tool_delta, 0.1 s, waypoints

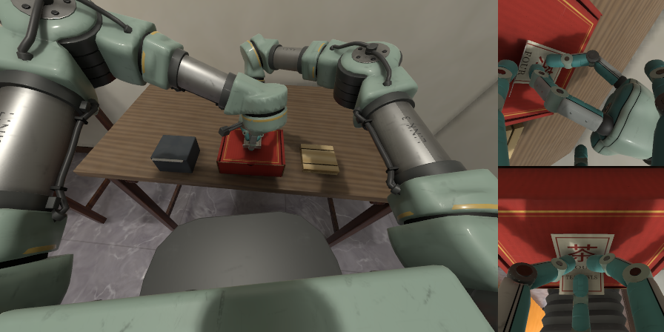R 11 405 427, -3 91 -41, 83 -20 -52, 16, tips 0 -16 146, 14 8 147, -14 8 147. L 16 339 430, -4 70 72, -81 -45 39, 142, tips 0 82 147, 71 -41 147, -71 -41 147. Base. Camera 492, 0 80 60, 100 0 0

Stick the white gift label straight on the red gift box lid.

R501499507499498500501t500500499i500500500m500500500 L500500500500500500500t500501500i500500500m500500500 B500500500
